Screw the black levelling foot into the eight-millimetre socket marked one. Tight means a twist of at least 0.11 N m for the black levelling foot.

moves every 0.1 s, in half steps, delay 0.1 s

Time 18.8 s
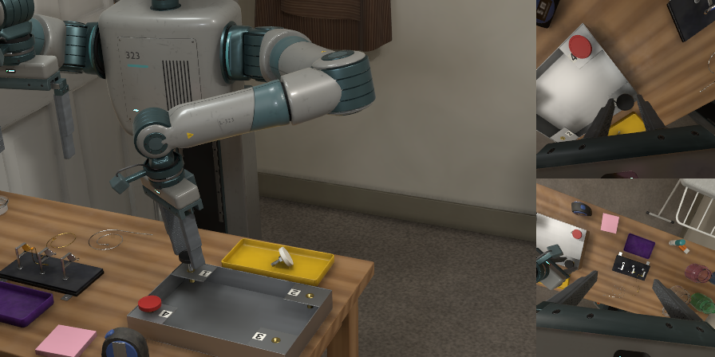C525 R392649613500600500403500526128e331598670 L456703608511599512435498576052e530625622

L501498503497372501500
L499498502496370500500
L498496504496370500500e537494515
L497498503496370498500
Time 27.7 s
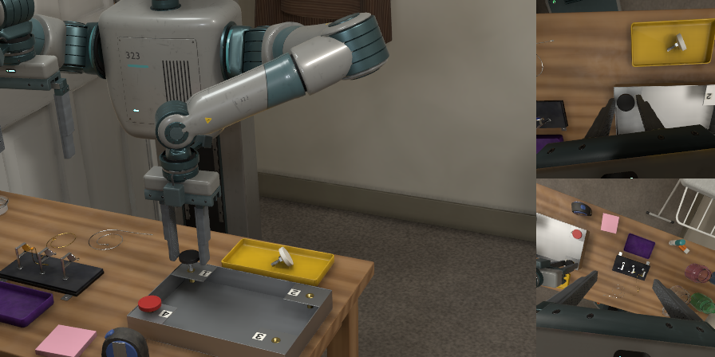C525 R392649613500600500403500526128e331598670 L456704608500600500598500478049e535610628

L499496502500358500500e486478503
L501498503500358500500
L499496502500358500500
L498498504500358500500e481476503
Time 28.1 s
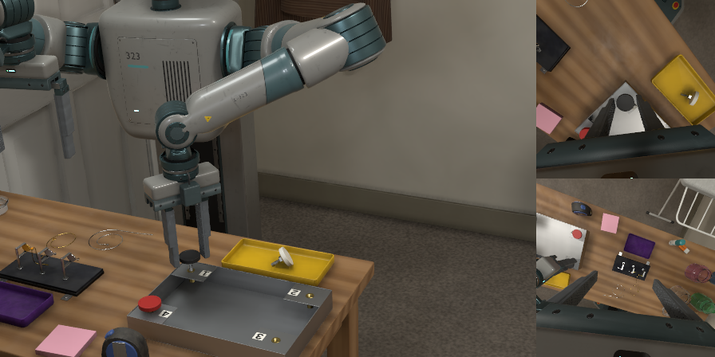C525 R392649613500600500403500526128e331598670 L456704607500600500582500557049e533606629

L499498502500364500500
L499498502500404500500
L499498502500448500500
hold
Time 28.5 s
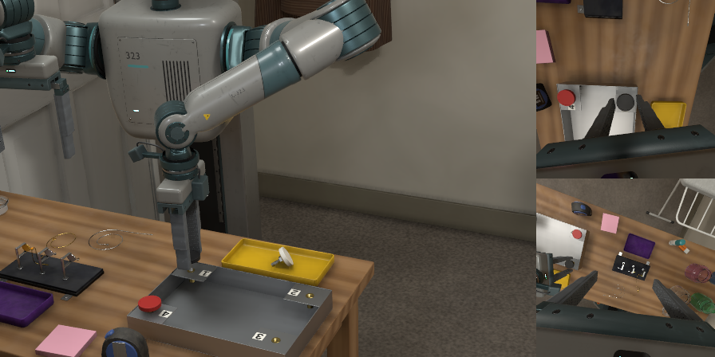C525 R392649613500600500403500526128e331598670 L456704608500600500519500598049e531602630

hold
hold
hold
L501498503500546500489
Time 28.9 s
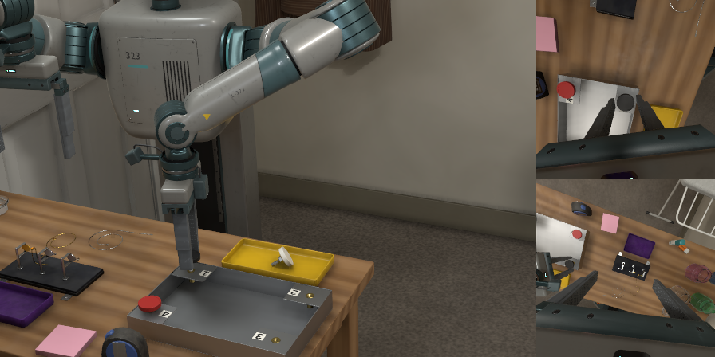C525 R392649613500600500403500526128e331598670 L456704607500600500512500599049e531602630

L501498503500592500500e505518493
L501498503500628500500
L501498503500640500497
L499498502500642500500e508528492
